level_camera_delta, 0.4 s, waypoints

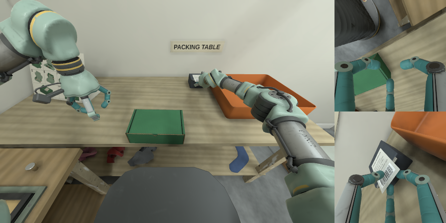R 241 383 742, -1 52 86, 0 86 -52, 31, tips 0 -24 146, 21 12 146, -21 12 146. L -250 270 290, 0 100 0, -100 0 0, 47, tips 0 31 132, 27 -16 133, -27 -16 133. Base. Head 0 42. Camera 458, 0 67 74, 100 0 0

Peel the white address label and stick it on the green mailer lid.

R500500500500500500487t500507500i494497500m506497500 L500500500500500500499t500500500i500500500m500500500 B500500500 E501500
